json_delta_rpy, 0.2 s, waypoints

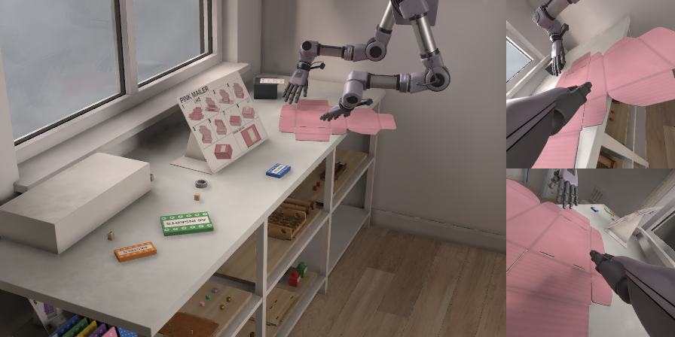R 456 -183 804, 0 0 -100, 25 97 0, 29, tips 56 104 74, 30 143 97, 5 153 102, -20 144 98, -44 120 88. L 243 187 805, 0 0 -100, -49 87 0, 29, tips 56 -103 74, 30 -144 97, 5 -151 105, -20 -144 97, -45 -123 84. Base. Camera 130 2822 1793, 16 -90 -41, -98 -18 1

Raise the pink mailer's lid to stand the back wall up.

{"right": {"position": {"x": 0.1, "y": -0.3, "z": -1.0}, "rotation": {"roll": -0.2, "pitch": -0.2, "yaw": 0.1}, "grip": 0.29, "thumb": {"thumb_x": 1.0, "thumb_y": -1.0, "thumb_z": 0.3}, "index": {"index_x": -0.2, "index_y": 0.0, "index_z": 0.0}, "middle": {"middle_x": 0.0, "middle_y": 0.0, "middle_z": -0.3}, "ring": {"ring_x": 0.2, "ring_y": -0.3, "ring_z": 0.4}, "little": {"little_x": -0.8, "little_y": 1.9, "little_z": -2.8}}, "left": {"position": {"x": 0.2, "y": 0.2, "z": -1.4}, "rotation": {"roll": -0.4, "pitch": 0.1, "yaw": -0.7}, "grip": 0.31, "thumb": {"thumb_x": 0.1, "thumb_y": 0.0, "thumb_z": 0.0}, "index": {"index_x": -0.3, "index_y": 0.0, "index_z": 0.1}, "middle": {"middle_x": 0.0, "middle_y": -2.5, "middle_z": -3.6}, "ring": {"ring_x": 0.3, "ring_y": -0.2, "ring_z": -0.2}, "little": {"little_x": 0.2, "little_y": -0.2, "little_z": 0.0}}, "base": {"forward": 3.2, "left": -41.3, "turn_left": 5.9}}
